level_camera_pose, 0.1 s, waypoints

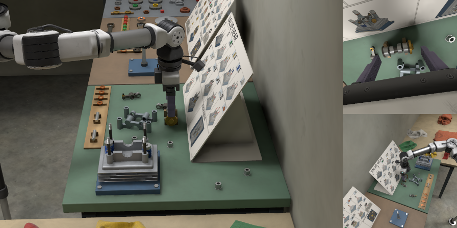R -11 829 1444, 0 100 0, 5 0 -100, 90. Base. Camera 890, -1 51 86, 100 1 0
R497707611500600500505500400090 B500500500

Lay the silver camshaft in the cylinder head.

R498708612500600500504500400090
